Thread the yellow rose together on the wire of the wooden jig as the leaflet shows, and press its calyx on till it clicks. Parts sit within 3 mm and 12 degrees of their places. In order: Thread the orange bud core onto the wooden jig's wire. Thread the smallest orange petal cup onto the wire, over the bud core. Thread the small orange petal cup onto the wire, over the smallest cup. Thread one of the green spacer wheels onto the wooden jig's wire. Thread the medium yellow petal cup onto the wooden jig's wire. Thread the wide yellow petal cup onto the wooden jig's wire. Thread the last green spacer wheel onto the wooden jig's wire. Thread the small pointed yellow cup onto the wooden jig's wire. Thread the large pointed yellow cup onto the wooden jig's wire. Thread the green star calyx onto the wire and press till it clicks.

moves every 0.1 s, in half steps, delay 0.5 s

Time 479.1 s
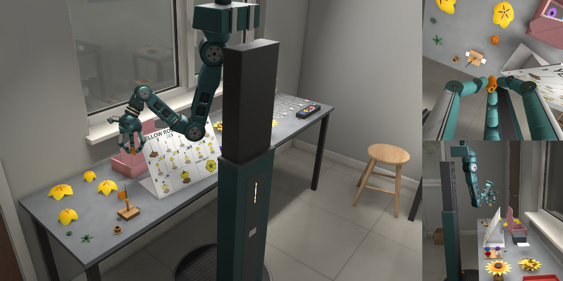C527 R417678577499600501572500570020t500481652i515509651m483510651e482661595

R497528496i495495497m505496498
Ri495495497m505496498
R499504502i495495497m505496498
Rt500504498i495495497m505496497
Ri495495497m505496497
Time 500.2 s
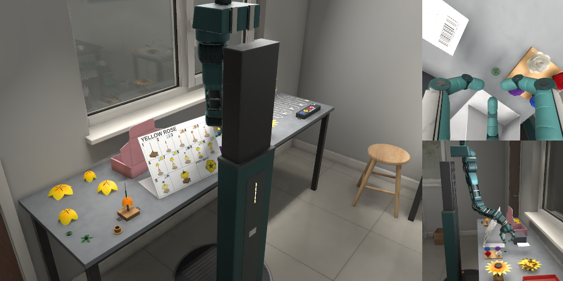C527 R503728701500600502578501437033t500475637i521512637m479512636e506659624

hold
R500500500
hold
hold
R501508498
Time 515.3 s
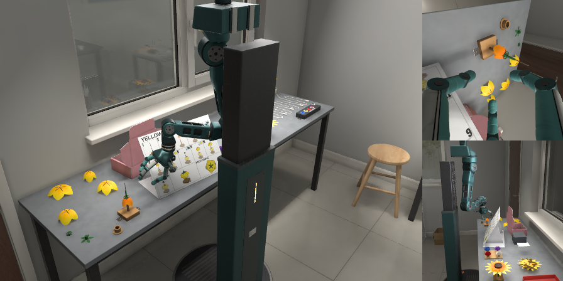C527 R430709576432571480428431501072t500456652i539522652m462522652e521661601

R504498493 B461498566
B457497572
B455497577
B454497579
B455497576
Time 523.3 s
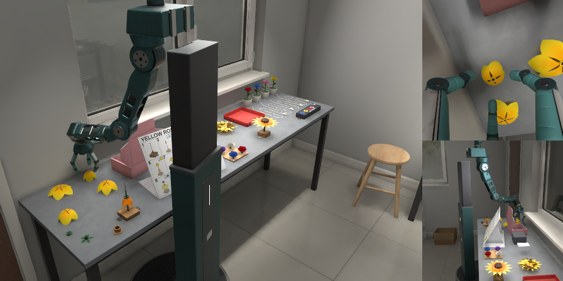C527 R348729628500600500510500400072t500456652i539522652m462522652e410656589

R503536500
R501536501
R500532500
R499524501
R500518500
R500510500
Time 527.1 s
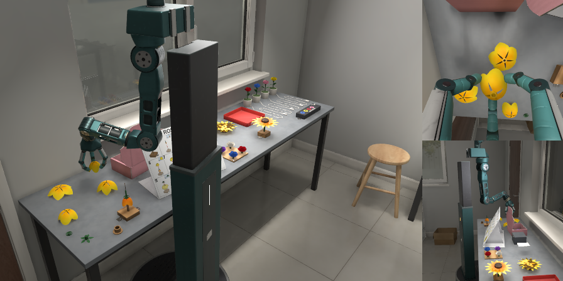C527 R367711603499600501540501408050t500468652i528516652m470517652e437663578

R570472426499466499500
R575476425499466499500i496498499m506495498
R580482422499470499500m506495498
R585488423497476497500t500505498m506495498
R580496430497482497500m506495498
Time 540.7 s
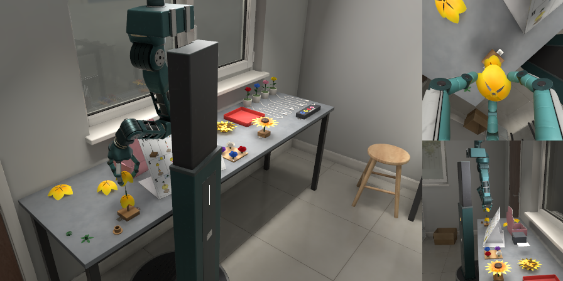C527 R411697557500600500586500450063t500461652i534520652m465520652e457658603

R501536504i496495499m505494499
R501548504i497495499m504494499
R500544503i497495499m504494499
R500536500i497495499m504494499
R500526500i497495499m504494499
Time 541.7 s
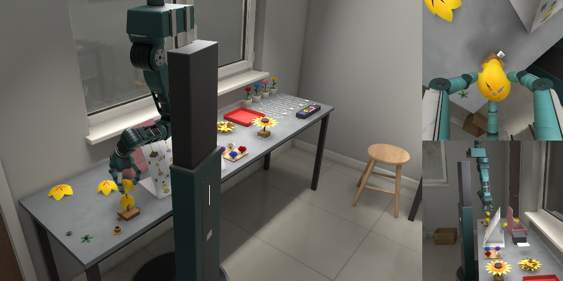C527 R411708558500600500586500450062t500461652i534520652m465520652e459657606

Ri497495499m504494499
Rt500506499i498495499m504494499
R500502500i498495499m503494499
R500508500i498495499m503494499
R500516500i498495500m503494499
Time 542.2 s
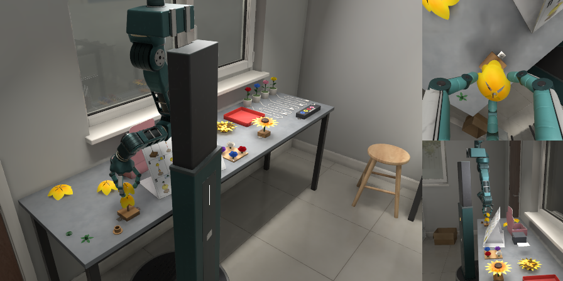C527 R411712558500600500586500450062t500461652i534520652m465520652e459657606

R500526500i498496500m504494499
R501534501i498495500m503494499
R501534501i498495499m503494499
R501530501i498495499m503494499
R500528500i498496499m504494499
R500530500500502503500t500508498i496495499m507492498
R500524500i497495500m507491498
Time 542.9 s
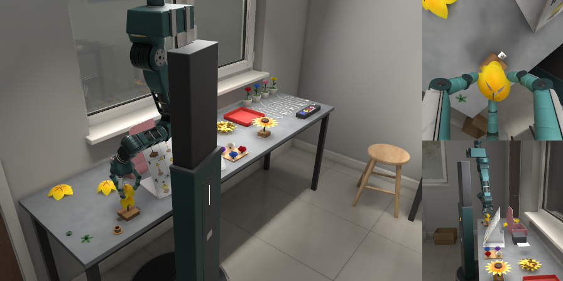C527 R411715558500600500586500450062t500462652i534520652m466520652e459657606

R500518500500500500500i497495500m508491498
R499510499t500507499i497495499m508491498
Ri496495499m508491498
Ri496495499m508491498
Ri496495499m508491498
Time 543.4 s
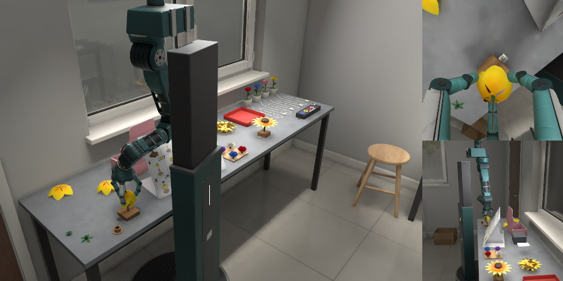C527 R411723558500600500586500449061t500462652i533519652m465520653e459657606

Rt500507498i496495498m508491497
Ri496495499m508492498
Rt500502501i500497501m503494500
Rt500486505i513506504m490503504
Rt500469504i524513503m478512503
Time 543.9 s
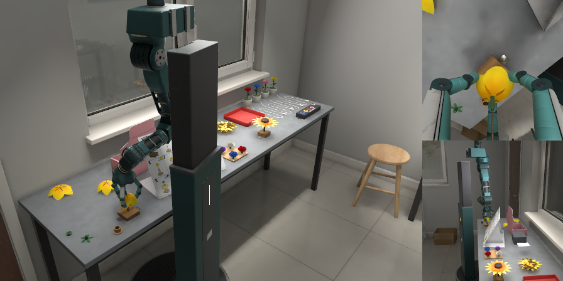C527 R411725558500600500586500449061t500463652i533519652m465520653e459657606

Rt500460500i534520499m465520500
Rt500469496i525514497m474515497
Rt500483496i516509496m482510496
hold
Ri504502499
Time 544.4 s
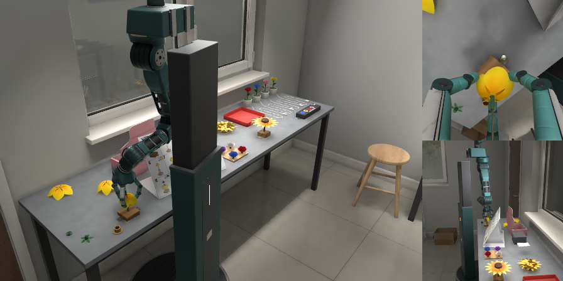C527 R411725558500600500586500449066t500460654i537521654m464521654e459657606

Rt500498500
Rt500499500
R500494500t500511500i495497500m505497500
R500484500t500513500i490494500m510494500
R500464500t500511500i490494500m510494500
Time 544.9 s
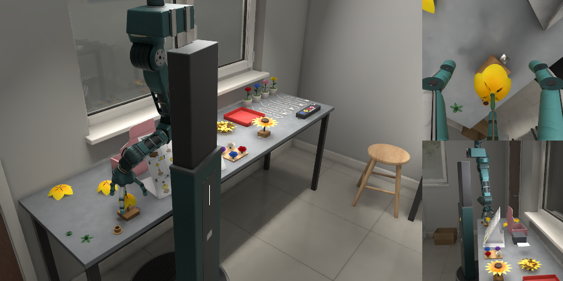C527 R411725558500600500586500449148t500417653i571541653m428541653e459657605

R500444500t500507499i491495499m509495499
R500424500t500505500i491495500m509495500
R501410501t500504500i490494500m509495500
R497410500499500501500t500505500i490494500m510494500
R493420498497498506500t500507500i490494500m510494500
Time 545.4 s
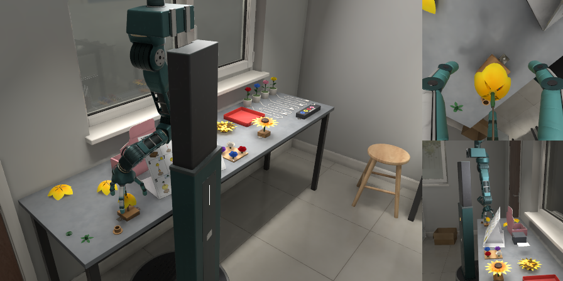C527 R411724558500600500586500449137t500425653i567539653m433539653e459657606

R482440495495498510500t500508500i490494500m510494500
R466458493494496514500t500508500i490494500m510494500
R448480488492492518500t500508500i490494496m510494496
R431498485491488522500t500508500i490494491m510494491
R419518480492486527500t500508500i490494487m510494487
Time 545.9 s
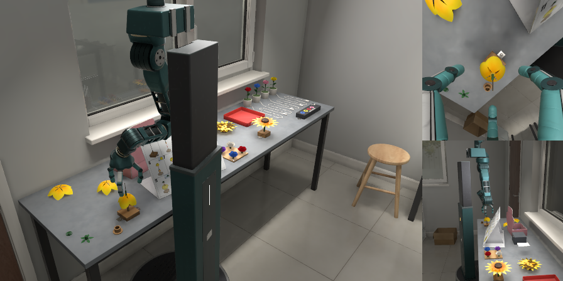C527 R411705558499600500586500449107t500435653i552530653m448530653e459657606

R413532477494482525500t500511496i490494488m510494488
R413544472496478523500t500512492i491495493m509495493
R415552465498476518500t500511488i497498497m503498497
R419560458502476511500t500512488i497498499m503498499
R426568454506476503500t500510492
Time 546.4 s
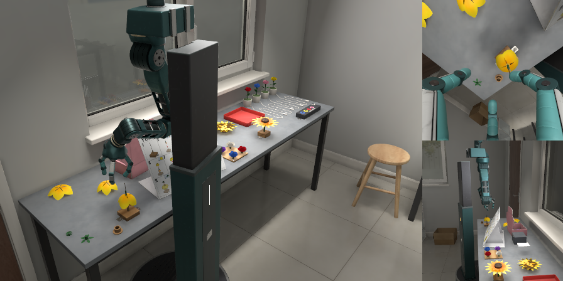C527 R400696556487599493588509454073t500447653i535520648m464521648e461657603

R434572450509478495500t500506498
R439574447512478486500t500501502i491495495m509495495
R447572446513480479500t500494503i499500500m501500500
R449572446513484476500t500500498
R453568450513490476500t500506496i501501501m499501501
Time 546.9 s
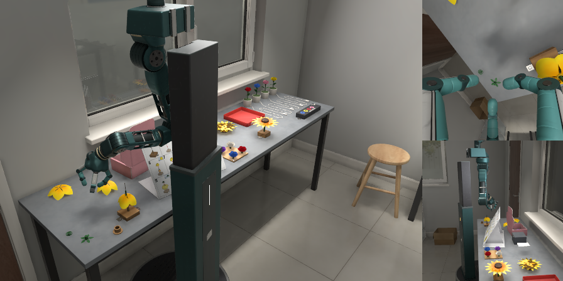C527 R378707548472595487593523471044t500466640i525514637m475514637e461660593

R459560456512494478500t500505498i502501501m498501501
R471546467509496483500
R481530480505498490500
R492518491
R497508497
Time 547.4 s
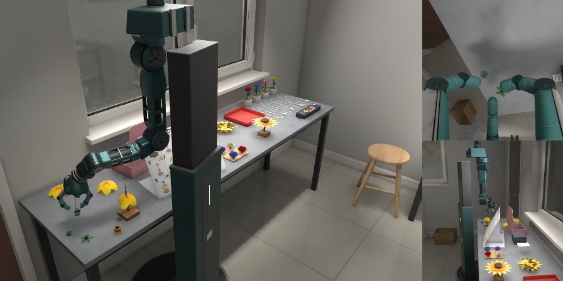C527 R364725535487599493599512490037t500468639i521512636m479512636e441663576

hold
hold
R500512500
R500526500
R500540500500498500500
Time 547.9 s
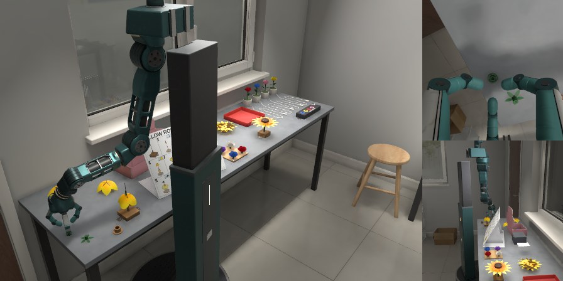C527 R357736527500600500600500493036t500473637i522513636m477513637e425661564

R500544500
R500538500
R500526500
R501514501
hold
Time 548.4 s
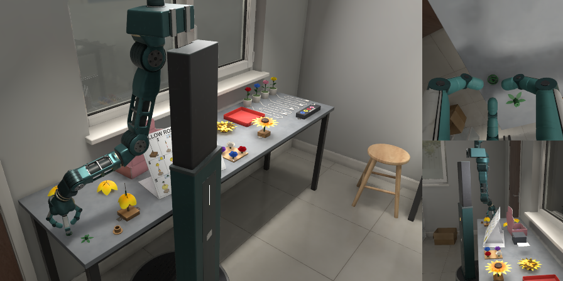C527 R357739527500600500600500493036t500473637i523513636m477513637e425661564

hold
Rt500503500i498499500m502499500
Rt500505500i496498500m504498500
hold
Rt500504500i496498500m504498500
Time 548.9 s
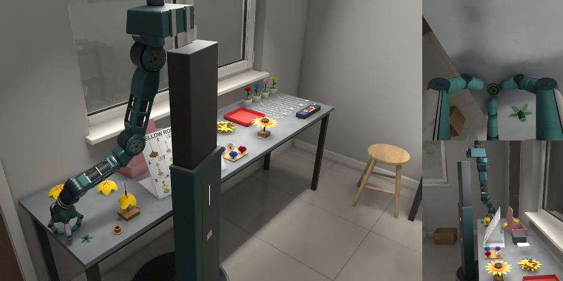C527 R357747527500600500600500494036t500474637i523513636m477513636e422660562

Rt500503500i496498500m504498500
Rt500503500i496498500m504498500
Rt500503500i496498500m504498500
R500502500t500503500i496498500m504498500
Rt500499500i499500500m501500500
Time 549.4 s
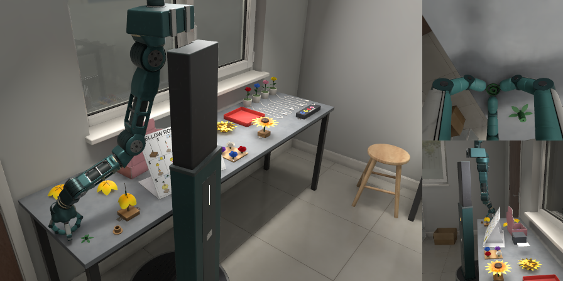C527 R357747527499600500600501494027t500478636i519511636m481511636e422660562

Rt500501499i497498498m503498498
Rt500502498i496498497m504498497
R500502500501500499500
hold
R501502501i498499499
hold
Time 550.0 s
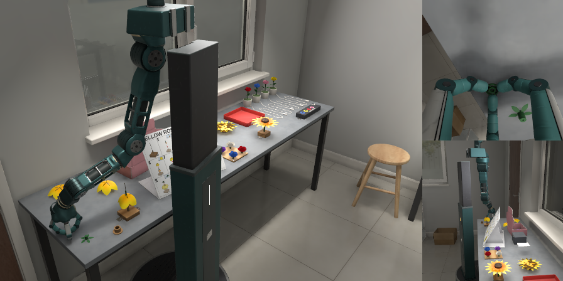C527 R357747527499600500600501494019t500482637i515509636m485509637e422660562

R501500501
R500490500
R501476501
R510452507499502501500
R526432516499504501500
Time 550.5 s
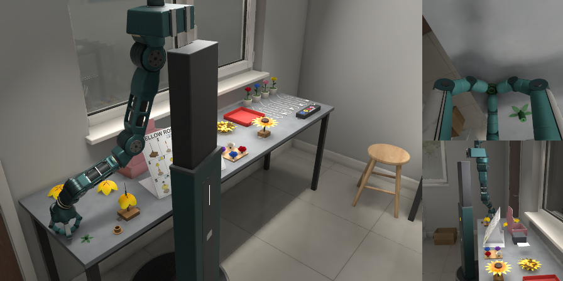C527 R357747527500600500600500494018t500482636i514508635m485509636e421659561

R547420527497508503500
R561416536498512504500
R572418545498516504500
R576420546497518503500
R581426548497522500500
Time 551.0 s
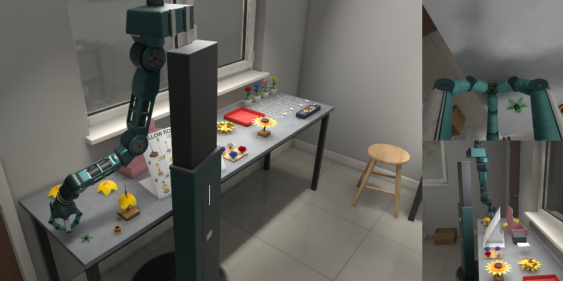C527 R358740528499600500600500493018t500481636i514508635m485509636e424661564

R583430548499522499500
R585434549500522497500
R588438549502522496500
R592448551503520494500
R593462550503518494500
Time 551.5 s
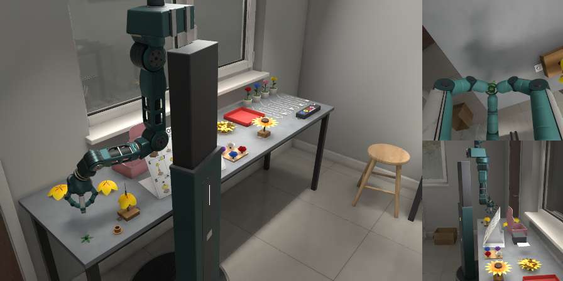C527 R375719538496600498598504481018t500481636i514508635m485509636e443663577

R589478545503512494500i498498499m502497499
R578492539503508494500i498498499m502497499
R554502526i498498499m502497499
R531508515i498498498m502497498
R513508505i498498498m502497498
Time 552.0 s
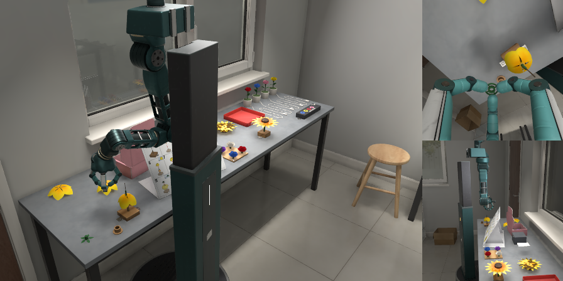C527 R397704551497600498593502464018t500481636i514508635m485509636e456661592

R504504502i498498498m502497498
Ri498498498m502497498
R501500501i498498499m502497499
Ri498498499m502497499
Ri499498499m502497499
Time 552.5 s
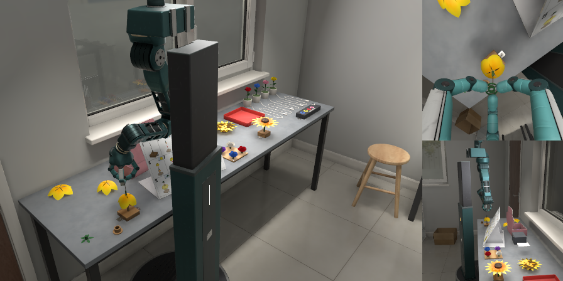C527 R411703558500600500591500459018t500481636i514508636m485508636e459656607

Ri499498498m502497498
R499506499i499498498m502497498
R499512499i499498498m502497498
R499518499i499498499m502497498
R500518500i499498499m502497498
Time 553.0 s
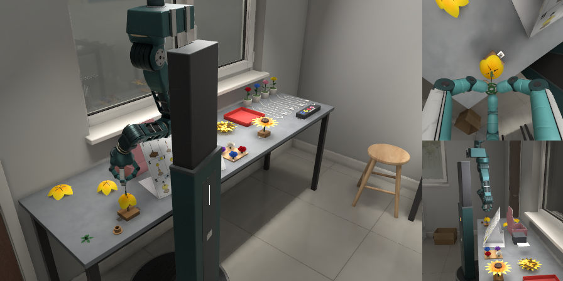C527 R412703558500600500591500459018t500481636i514508636m485508636e459656608

R500518500t500503498i499498499m502497499
R500516500i499498499m501497499
Ri499498499m501497499
Ri499498499m501497499
Ri499497500m501497499
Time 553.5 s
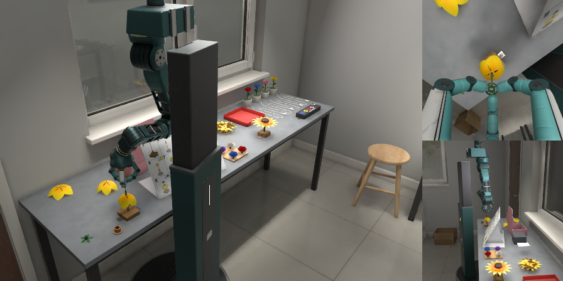C527 R412706558500600500591500459018t500481636i514508635m486508635e459656608

Ri499497500m501497499
R500502500i499497499m501497499
R500510500i499497499m501497499
R501520499i499497499m501497499
R501530499501500499500i499497499m501497499
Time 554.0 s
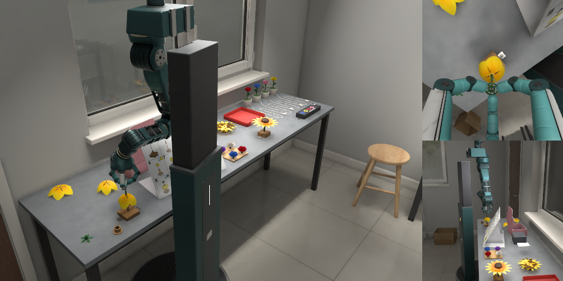C527 R412709558500600500591500459018t500481636i514508635m485508636e459656608

R500536500i499497499m501497499
R500538500i499497498m501497499
R500536500i499497498m501497499
R500528500i499497498m501497499
R500520500i499498499m501498499
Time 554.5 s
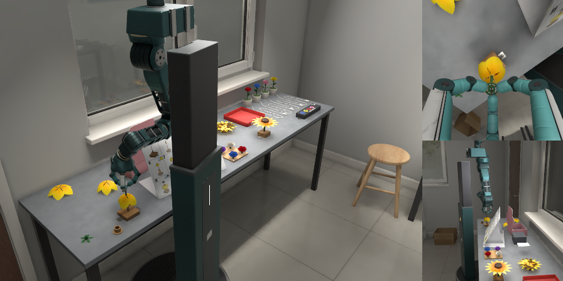C527 R412711558500600500591500459018t500481636i514508636m486508636e459656608

R500512500t500501500i500499500m500499500
Rt500499500i501500500m499500500
Rt500498500i501501500m499501500
Rt500497500i502501500m498501500
Rt500496500i505503500m496502500
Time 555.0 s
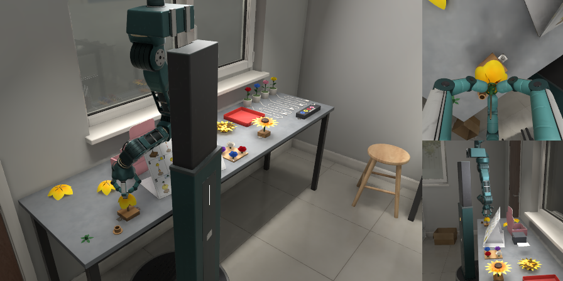C527 R412720558501600501591500459018t500481636i514508636m485508636e459656608

Rt500495500i506504500m494503500
Ri505503501m495503501
hold
hold
hold
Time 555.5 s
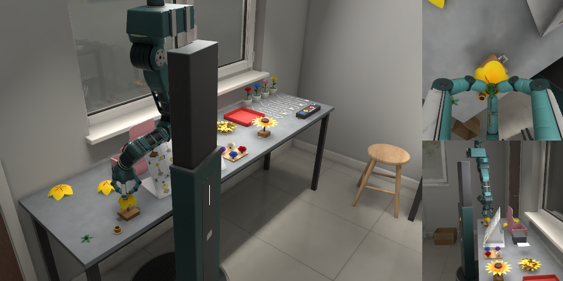C527 R412721558500600501591500459022t500479636i516509636m484509636e459656608

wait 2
R500488500t500501500
R500474500t500503500i497499500m502499500
R500452500t500505500i496497500m504497500
R500434500i495497500
R499428501t500504501i495497500m504497500
R494432505500500500500i495497500m504497500
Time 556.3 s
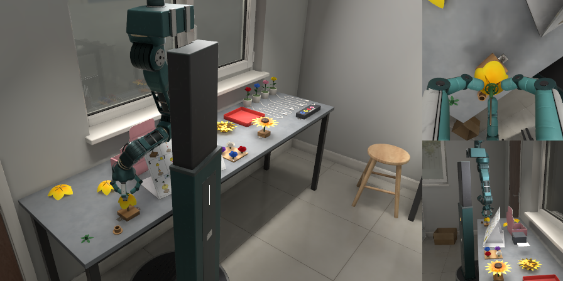C527 R412721558500600501591500459034t500474636i521512637m478512636e459656608

R481450512t500503500i497498500m504498500
R464470520499502501500t500501500i499500500m501500500
R442492532500504503500t500505496i493496495m507496495
R424508544500508503500t500502500i499500500m501499500
R412522552500514503500t500503498i495497497m505497497
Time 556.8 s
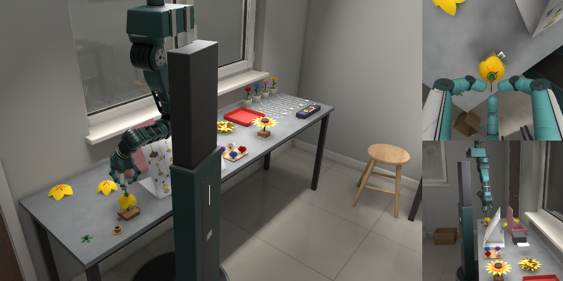C527 R412706558500600500591500459021t500480637i516509637m483510637e459656608

R408532556500518506500t500507496i491495493m510494493
R412542561501522504500t500500501i503502501m498501501
R419546565501524501500i506503504m495503504
R431552573500528500500
R446556580500528500500
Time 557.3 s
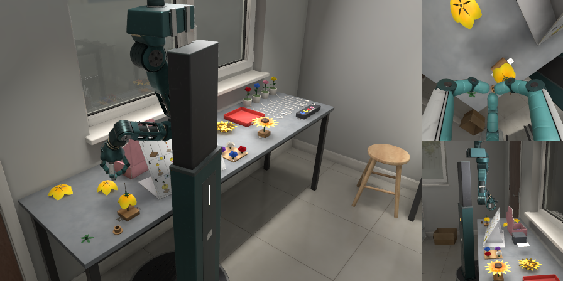C527 R399702566499600500589500455011t500485635i511506635m489507635e467657597

R470560585500528500500
R487560589501524499500
R500556582501520499500
R505548569501514499500
R506536547501508499500
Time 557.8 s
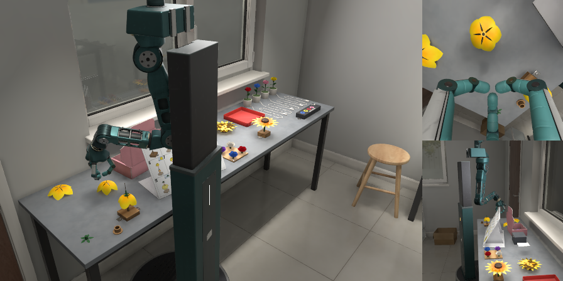C527 R378714582499600499578501438013t500485636i513507636m487507636e459662580

R503524527
R501512513
R500504506
hold
R500500500
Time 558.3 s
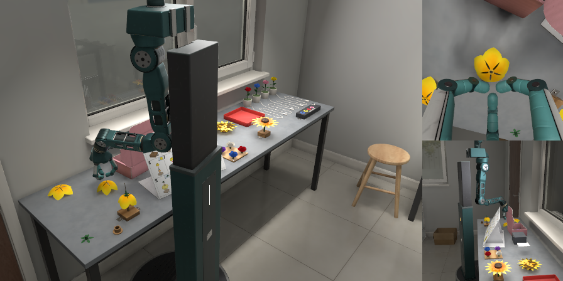C527 R376727603500600499566499425014t500485636i513508637m487508637e452663575

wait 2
R499510499
R500520497
R500530497
R500534500
R499530501
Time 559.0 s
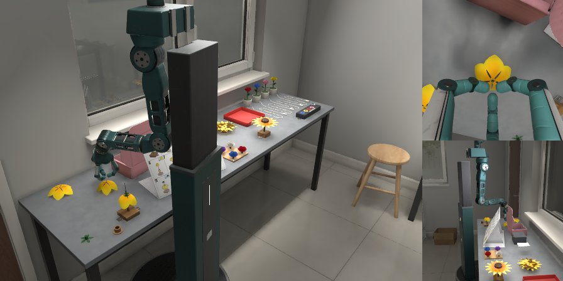C527 R376729605500600500566500425014t500485636i513508637m487508637e451663575

R500520500
R501510499
hold
hold
R500502500t500503500i498499500m502499500
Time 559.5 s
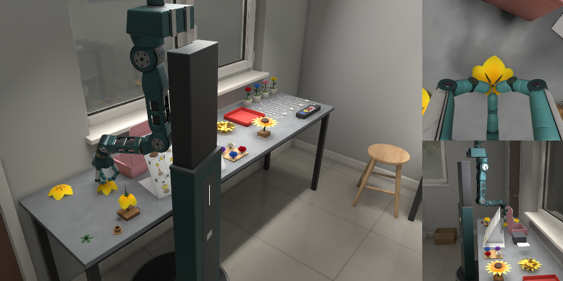C527 R376735605500600500566500425014t500485636i513508637m487508637e450663575

Rt500505500i496498500m504498500
hold
Rt500504500i496498500m504498500
Rt500500499i499499499m501499499
Rt500502498i496498497m504498497
Rt500503497i494497495m505497495
